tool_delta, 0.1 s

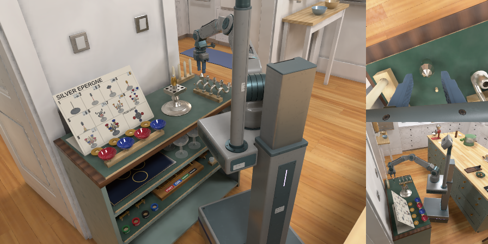R 67 749 1707, 0 100 -1, 50 -1 -87, 45. Base. Camera 839, -4 55 83, 100 7 0

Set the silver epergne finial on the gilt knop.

R500500506500500500500
